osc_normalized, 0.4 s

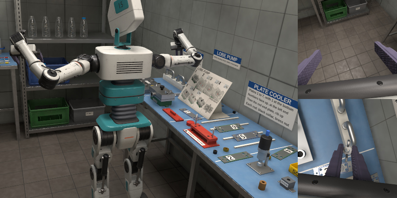R 406 -637 276, 30 -33 -90, -41 -89 19, 20. L 249 523 334, 70 -27 -66, -27 -96 10, 128. Base. Camera -1636 668 833, 83 -43 -36, -43 -90 9

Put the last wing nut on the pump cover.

[0.000, 0.000, 0.000, 0.000, 0.000, 0.000, 0.98, 0.000, 0.000, 0.000, 0.000, 0.000, 0.000, -1.00, -0.539, 0.000, 0.002]
